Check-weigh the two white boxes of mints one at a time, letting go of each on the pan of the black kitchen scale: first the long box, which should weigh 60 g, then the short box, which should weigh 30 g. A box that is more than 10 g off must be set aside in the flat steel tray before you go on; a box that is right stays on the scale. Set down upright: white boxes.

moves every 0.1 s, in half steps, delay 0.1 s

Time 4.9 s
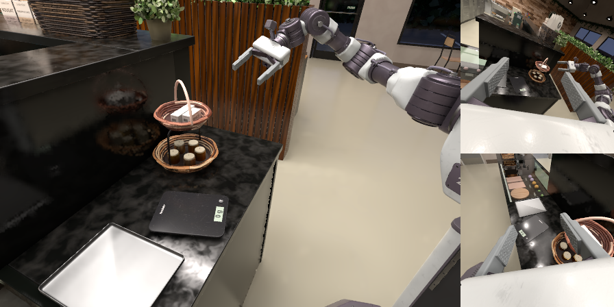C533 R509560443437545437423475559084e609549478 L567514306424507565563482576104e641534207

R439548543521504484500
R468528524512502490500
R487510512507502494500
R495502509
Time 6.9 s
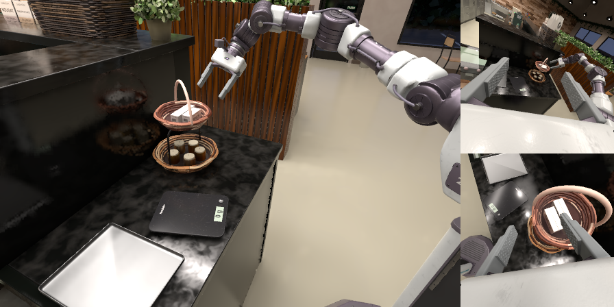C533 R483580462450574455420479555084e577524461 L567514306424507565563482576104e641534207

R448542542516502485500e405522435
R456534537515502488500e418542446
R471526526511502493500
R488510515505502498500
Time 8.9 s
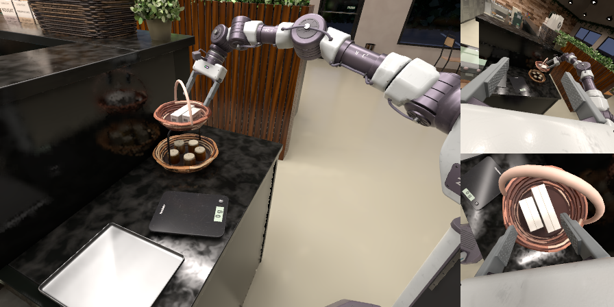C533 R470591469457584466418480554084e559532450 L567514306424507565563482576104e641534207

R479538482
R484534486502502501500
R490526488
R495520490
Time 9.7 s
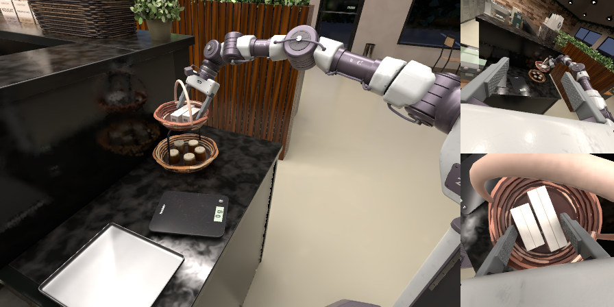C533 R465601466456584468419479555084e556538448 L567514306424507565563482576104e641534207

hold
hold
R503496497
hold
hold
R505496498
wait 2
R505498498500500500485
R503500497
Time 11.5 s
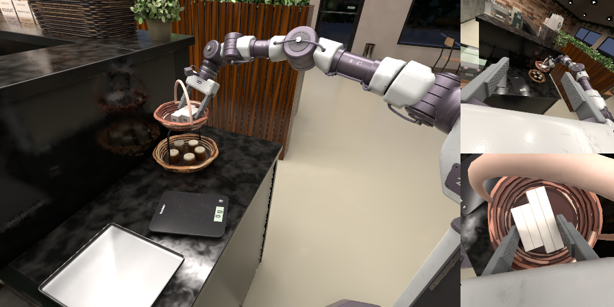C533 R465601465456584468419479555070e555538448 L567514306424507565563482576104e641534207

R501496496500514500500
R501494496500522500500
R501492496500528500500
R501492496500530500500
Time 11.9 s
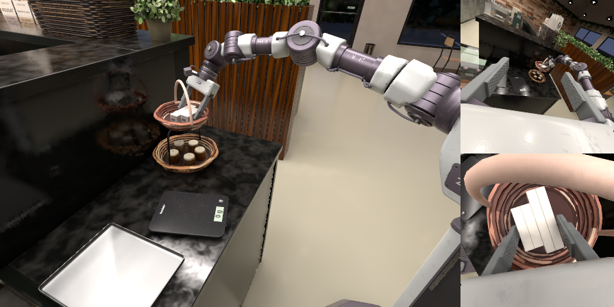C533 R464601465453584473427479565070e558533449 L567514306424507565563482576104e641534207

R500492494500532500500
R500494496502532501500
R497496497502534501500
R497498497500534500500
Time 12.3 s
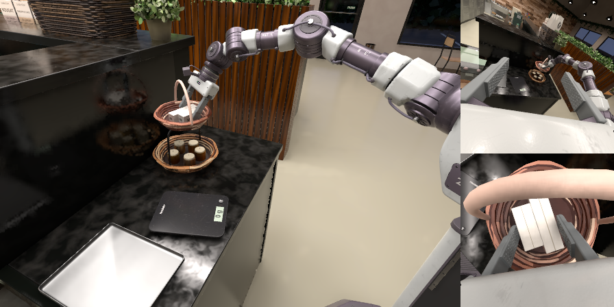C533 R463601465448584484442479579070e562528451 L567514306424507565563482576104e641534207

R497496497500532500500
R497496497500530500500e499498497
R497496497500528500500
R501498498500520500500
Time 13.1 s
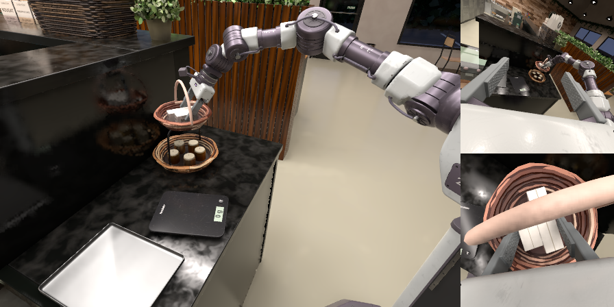C533 R462601464446584498465479591070e562527451 L567514306424507565563482576104e641534207

R504496500502500501509
hold
hold
hold
R504494500
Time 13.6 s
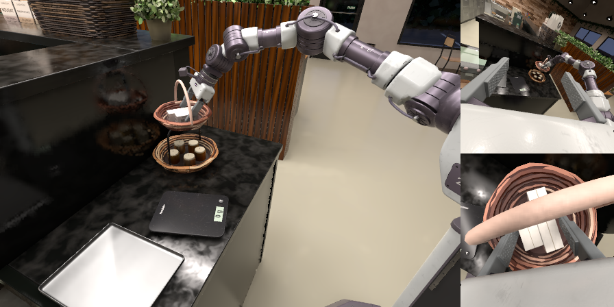C533 R462601464446584499465479591079e562526451 L567514306424507565563482576104e641534207

R509480499
R518462503498500499500
R536452513491496497500
R549458529482492491500
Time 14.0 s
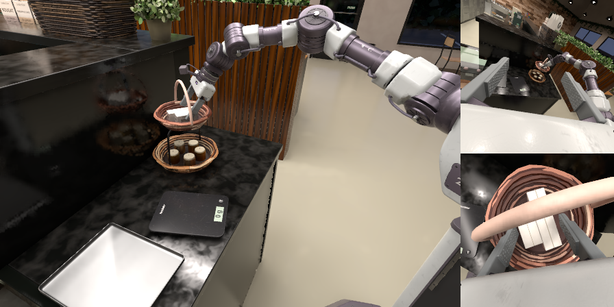C533 R463597465446584498465480591079e565524452 L567514306424507565563482576104e641534207

R555478542476488489500
R548494543477488487500
R537504533482490491500
R525502520488494493500
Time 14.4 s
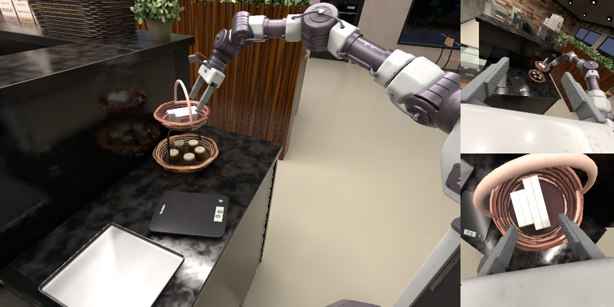C533 R473593473453586482458495590079e565526453 L568514306424507565563482576104e641534207

R516498508
hold
hold
hold
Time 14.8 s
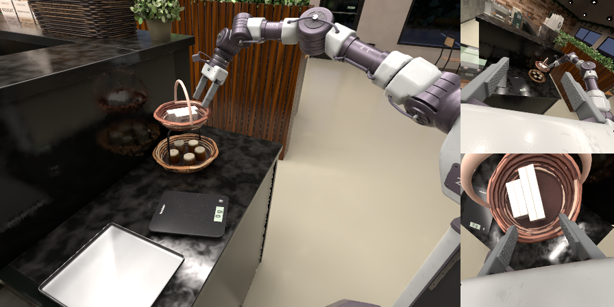C533 R475593474455586478456500590079e564527453 L567514305424507565563482576104e642534207

hold
hold
hold
R503498499
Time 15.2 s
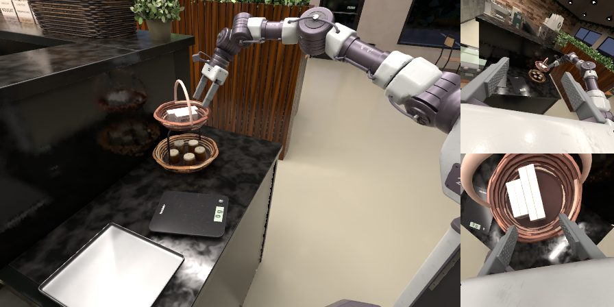C533 R474594474455586478456500590079e564527453 L567514306424507565563482576104e641534207

hold
hold
hold
R503498499500500500465
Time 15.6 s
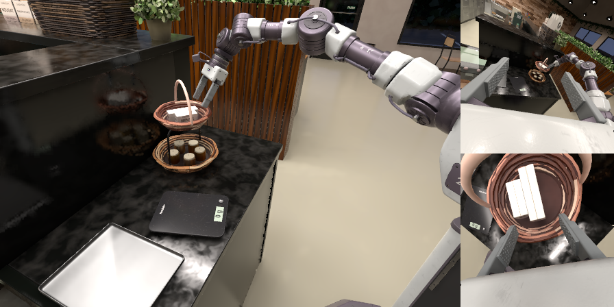C533 R474594474455586478456500590079e564527453 L567514306424507565563482576104e641534207

hold
hold
hold
hold
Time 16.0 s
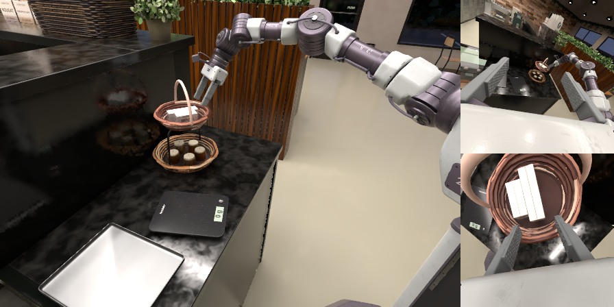C533 R474594475455587478456500590055e564527453 L567514306424507565563482576104e641534207

hold
hold
hold
R503500497
R498514495
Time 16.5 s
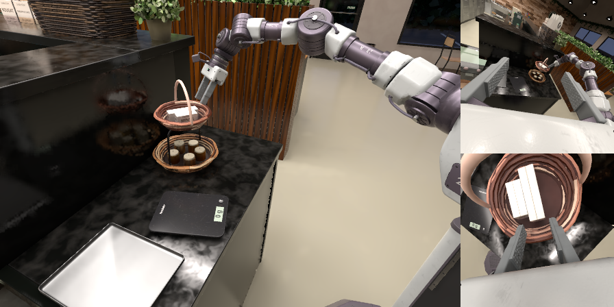C533 R474594475455587478456500590044e564527453 L567514306424507565563482576104e641534207

R490530492
R488544491
R486546491500498500500
R490540492
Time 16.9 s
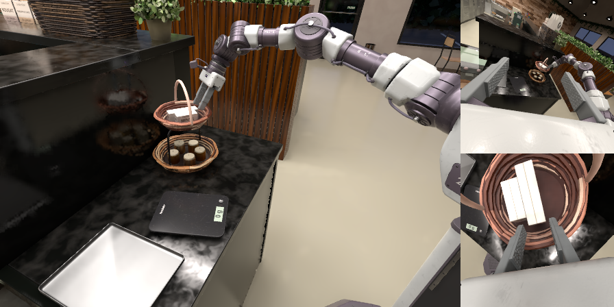C533 R472601473455587478456500590044e561532452 L567514306424507565563482576104e641534207

R494530493
R500514496
hold
hold
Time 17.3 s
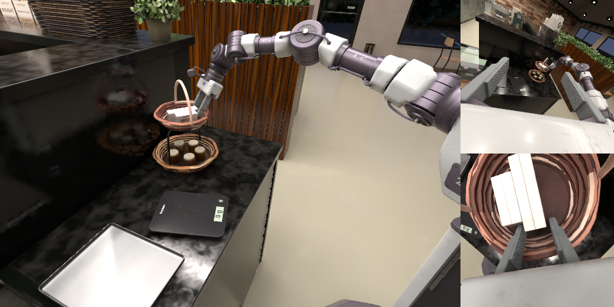C533 R470606473455587477455500589044e560535452 L567514306424507565563482576104e641534207

hold
hold
R503498499500500500487
hold
hold
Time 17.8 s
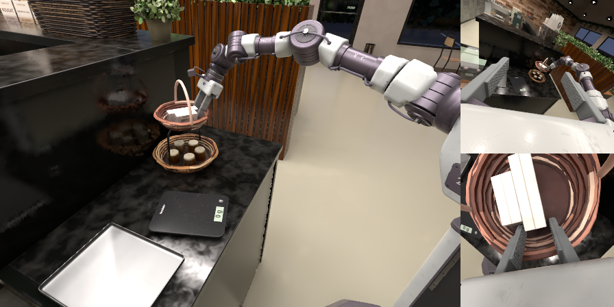C533 R470606473456587477455500589039e560535452 L567514306424507565563482576104e641534207

hold
hold
hold
R506486500
R509466503
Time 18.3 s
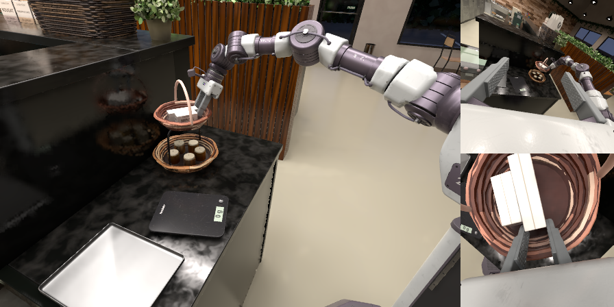C533 R470606473456587477455500589033e560535452 L567514306424507565563482576104e641534207

R512444507
R516428508
R516430508
R515444506
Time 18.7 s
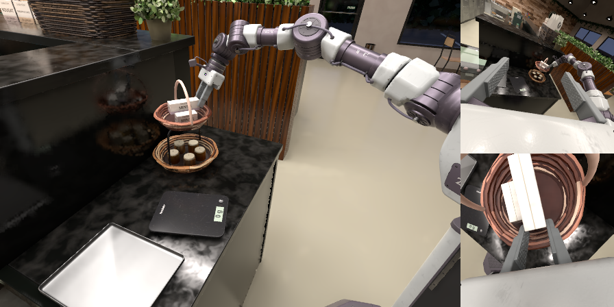C533 R472594475455586477455500589033e562529451 L567514306424507565563482576104e641534207

R509466503
hold
hold
hold
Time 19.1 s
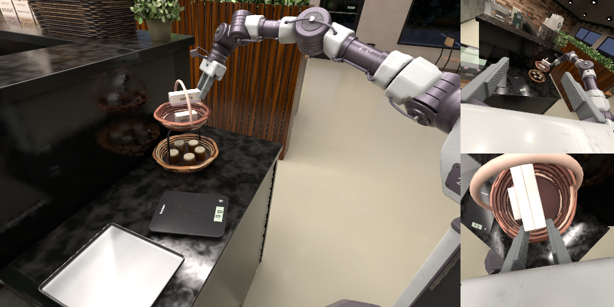C533 R473590475456587477455500589033e562527450 L567514306424507565563482576104e641534207

hold
hold
hold
R505496498
R506498496
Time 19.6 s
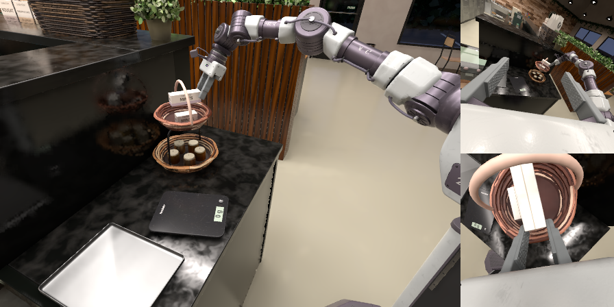C533 R473590475456587477455500589033e562527450 L567514306424507565563482576104e641534207

hold
hold
hold
R529496498499502502500e525492520
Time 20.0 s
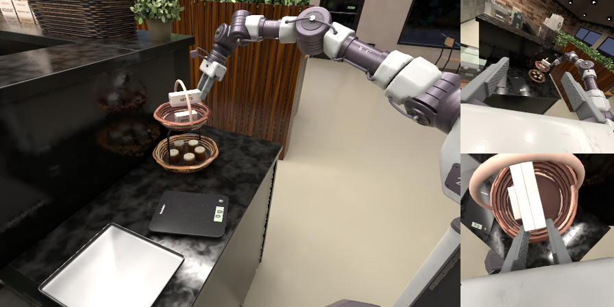C533 R473590475456587477455500589033e562527451 L567514306424507565563482576104e641534207

R553498496499504502500
R575500487500504500500
R582500479500504500500
R581498472e584518561
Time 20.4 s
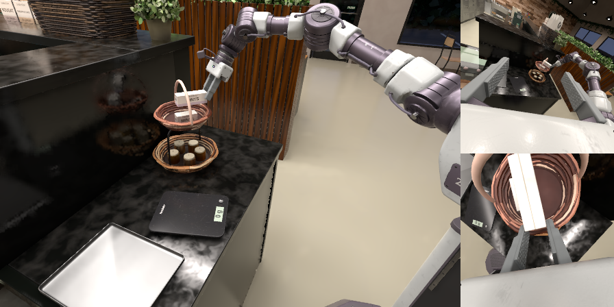C533 R482591474454586478457500590033e576524461 L567514306424507565563482575104e641534207

R572498463501504498500e572538554
R562496455e561538542
R556492446501504498500e556530534
R553496432e554516527
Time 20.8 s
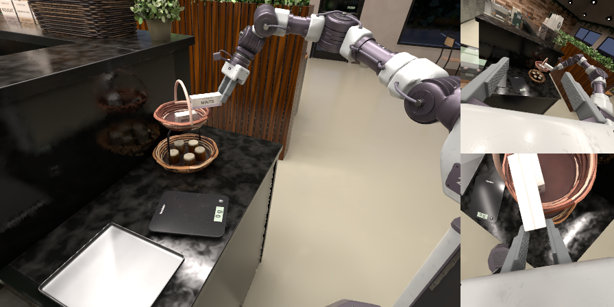C533 R495591467454586480459500591033e589531470 L567514306424507565563482576104e641534207

R548504411500506500500e542514520
R533522393500506500500e517518511
R511540385498508499500
R488556389498506499500e449574494
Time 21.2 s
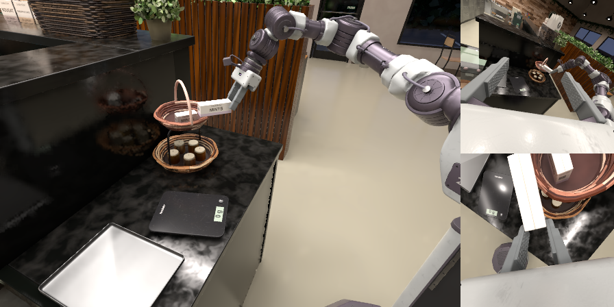C533 R502593450453586482463499593033e594535473 L568514306424507565563482576104e641534207

R474566397498506499500e421630483
R468572403498506499500e407654468
R465572406e409632451
R461570404500504500500e420588447
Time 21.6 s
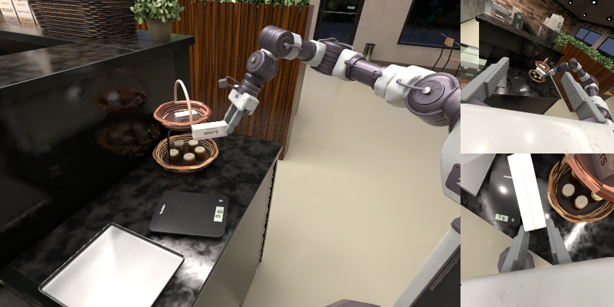C533 R496606431453587483467501594033e579559468 L567514306424507565563482576104e641534207

R461572404502506501500e432556449 L508498496
R458572406501506503500e438540449
R458574407499506502500e439534445
R461576415500506500500e442526444
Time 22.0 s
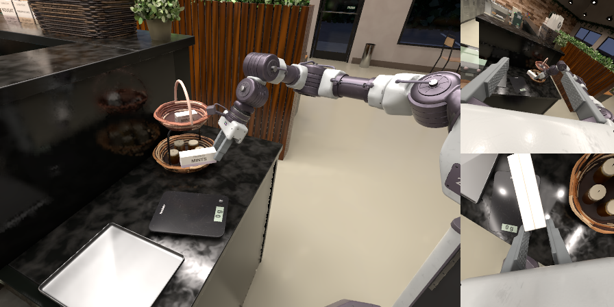C533 R488620413452587485470500595033e566568458 L567514305424507565563482576104e641534207

R466584425500506500500
R473586445
R488588470
R497574490
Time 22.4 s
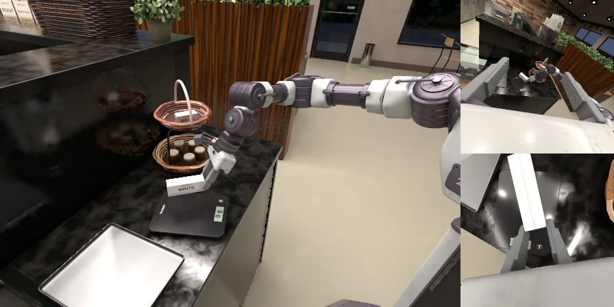C533 R481636399452587486473500596033e560575450 L567514305424507565563482576104e641534207

R504554501
R503528503
hold
hold
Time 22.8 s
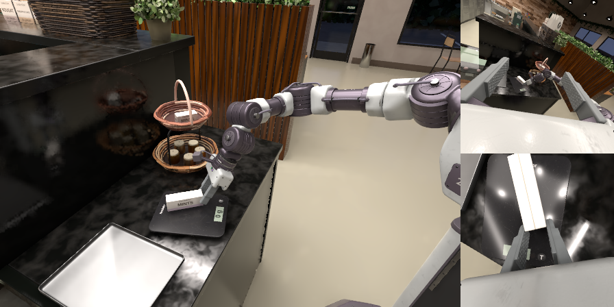C533 R481645399452587486473500596033e561578449 L567514306424507565563482576104e641534207

hold
R504498501
R504498501500502500518
hold
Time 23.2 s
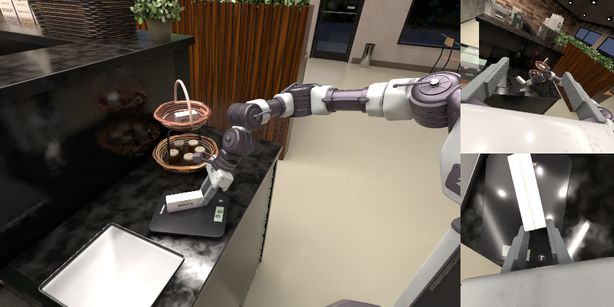C533 R481646399452587486473500596033e561578449 L567514305424507565563482576104e641534207

hold
hold
hold
hold
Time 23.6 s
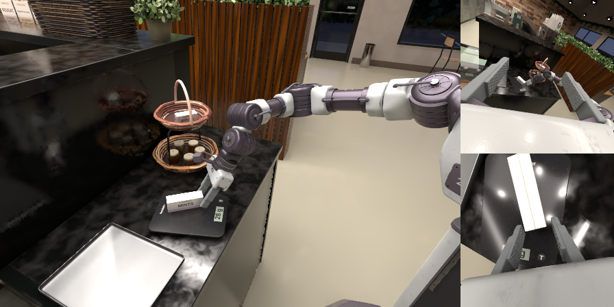C533 R481646399452587487474500596051e561578449 L567514305424507565563482576104e641534207

R503496499499500502500
R501486498499498508500
R499472497496498516500
R497458497493500523500
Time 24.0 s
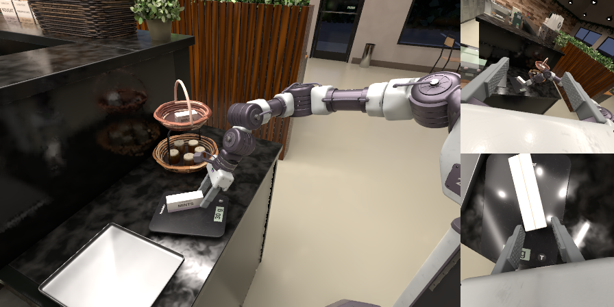C533 R481644399449585486473500596051e562577451 L567514305424507565563482576104e641534207

R496450494492500527500
R497454497493500523500
R499466497494498517500
R501482498
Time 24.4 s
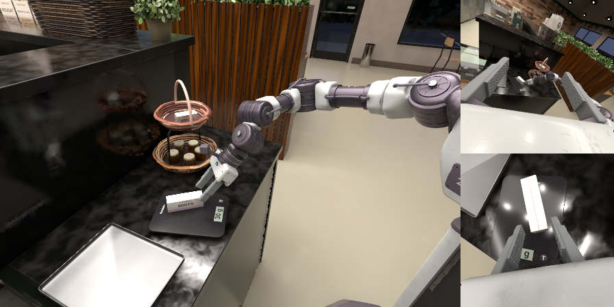C533 R480636398437576483473500596051e567575457 L568514306424507565563482575104e641534207

hold
hold
hold
hold
hold
